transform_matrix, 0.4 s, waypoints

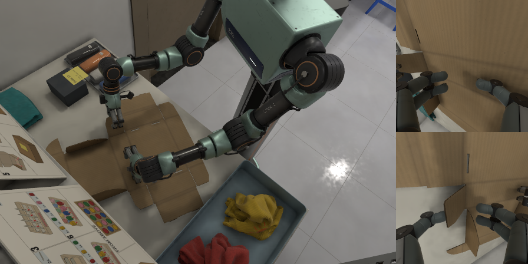R 551 -130 56, 17 33 -93, -4 94 33, 46, tips 0 -33 130, 12 31 131, -12 31 131. L 550 54 27, 14 -54 -83, 12 84 -53, 46, tips 0 32 130, 12 -31 131, -12 -31 131. Base. Camera 642 524 1080, -32 -40 -86, -89 45 12
right matrix: -0.984 -0.041 0.173 0.551 0.018 0.945 0.328 -0.130 -0.177 0.326 -0.929 0.056; gripper: 0.046; thumb: 0.000 -0.033 0.130; index: 0.012 0.031 0.131; middle: -0.012 0.031 0.131
left matrix: -0.983 0.116 0.141 0.550 0.022 0.841 -0.541 0.054 -0.181 -0.529 -0.829 0.027; gripper: 0.046; thumb: 0.000 0.032 0.130; index: 0.012 -0.031 0.131; middle: -0.012 -0.031 0.131
base: 0.000 0.000 0.000

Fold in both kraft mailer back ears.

right matrix: -0.984 -0.059 0.169 0.551 0.023 0.893 0.449 -0.111 -0.177 0.446 -0.877 0.073; thumb: 0.000 -0.032 0.129
left matrix: -0.985 0.112 0.130 0.547 0.019 0.826 -0.563 0.051 -0.170 -0.552 -0.816 0.020; thumb: 0.000 0.033 0.131
